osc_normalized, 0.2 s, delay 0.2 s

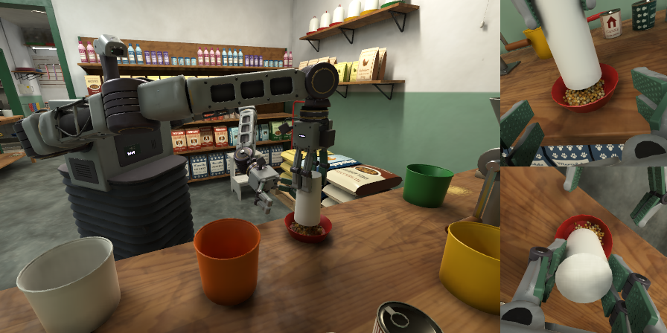R 751 -77 151, 1 0 -100, 44 90 0, 53. L 684 -30 54, 79 -53 -31, -56 -83 0, 112. Camera 814 -614 369, -36 87 -33, 93 38 -2

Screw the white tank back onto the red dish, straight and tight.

[0.002, -0.002, -0.002, 0.000, 0.000, 0.000, 0.18, 0.132, -0.097, -0.055, 0.000, 0.000, 0.000, -1.00]
